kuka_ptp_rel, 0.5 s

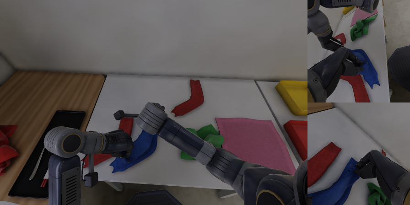R joints 9 30 -61 109 -6 -105 59, 430 -24 833, 0 0 -100, 99 -16 -1, 0, tips 15 40 125, 22 51 126, 5 51 126, -12 47 122, -28 49 109. L joints 1 -2 -6 131 33 -107 -46, 299 81 834, 0 0 -100, -37 93 0, 0, tips 16 -39 125, 23 -52 126, 7 -51 126, -12 -47 122, -28 -49 109. Torso joints 516. Base. Head -6 52. Camera 108 -7 1371, 62 -6 -78, -10 -100 0

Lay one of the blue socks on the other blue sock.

R: PTP_REL {A1 3.07, A2 -2.54, A3 -1.28, A4 3.57, A5 -1.48, A6 -0.84, A7 -2.06}
R: GRIP(0.5)
L: PTP_REL {A1 -2.11, A2 -1.57, A3 -2.15, A4 1.76, A5 -2.13, A6 1.50, A7 2.83}
